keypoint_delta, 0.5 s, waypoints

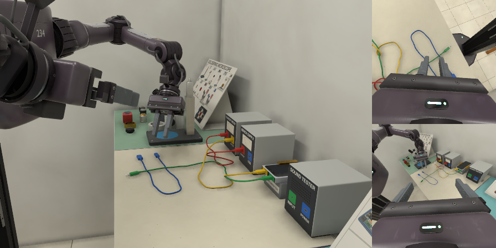R -133 95 464, 33 34 88, 93 7 -37, 110. L -78 317 924, -18 79 -58, -96 0 29, 26. Base. Camera 433, 0 30 96, 100 0 0

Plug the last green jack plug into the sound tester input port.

R500500500501500500501500500 L502541456425474546398474504 B500500500
